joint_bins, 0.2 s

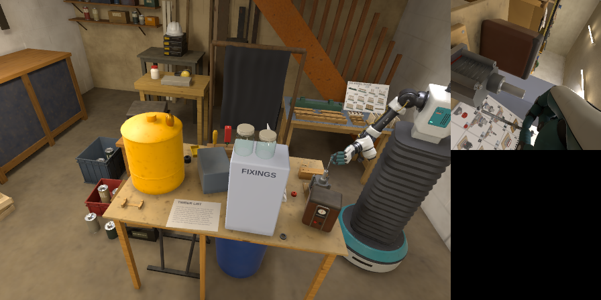R joints 3 21 108 -28 -53 -27, 492 -457 225, 28 -89 -37, 95 30 0, 0, tips 18 37 106, 19 51 108, 7 45 63, -10 43 56, -22 42 51. Torso joints 410. Base. Camera 1763 -425 1038, -72 -39 -57, -51 86 5

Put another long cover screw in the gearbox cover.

149 108 103 120 145 112 0 128 128 128 128 128 128 128 128 128 128 128 128 128 128 128 128 128 128 128
